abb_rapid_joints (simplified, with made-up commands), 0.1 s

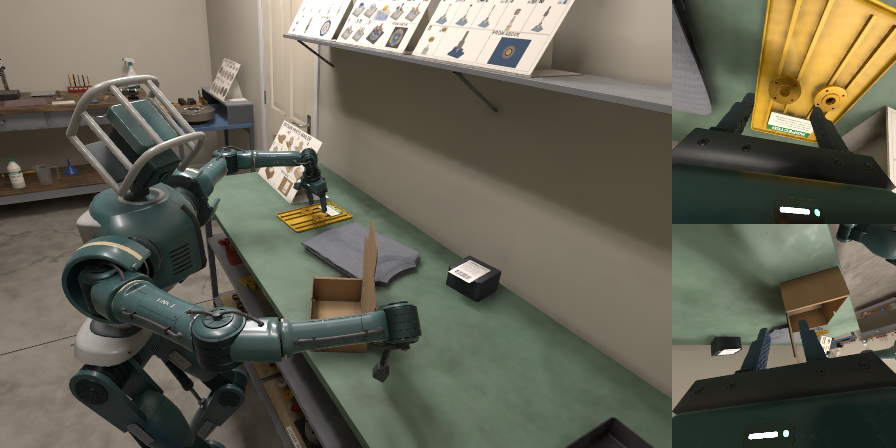R joints 94 33 -91 44 136 -90 -79, 599 -194 159, -9 70 -71, -100 -6 6, 40. L joints 116 88 -115 80 -96 80 -148, 406 633 74, 17 14 -98, -65 76 -1, 78. Torso joints 351. Base. Camera 509 -919 781, -2 89 -45, 100 4 4
T_ROB_R: MoveAbsJ [94.3,33.0,-90.5,44.5,136.1,-89.5,-79.4], v10, fine, tool0;
T_ROB_R: g_MoveTo 40.1;
T_ROB_L: MoveAbsJ [116.2,88.4,-115.0,79.6,-95.8,80.4,-148.0], v10, fine, tool0;
T_ROB_L: g_MoveTo 77.6;
Set_torso [350.8];
Set_base [0.0,0.0,0.0];

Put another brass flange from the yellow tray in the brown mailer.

T_ROB_R: MoveAbsJ [94.2,32.9,-90.5,44.4,136.1,-89.6,-79.4], v10, fine, tool0;
T_ROB_L: MoveAbsJ [115.5,87.8,-115.1,78.9,-95.6,80.4,-144.2], v30, fine, tool0;
T_ROB_L: g_MoveTo 74.6;
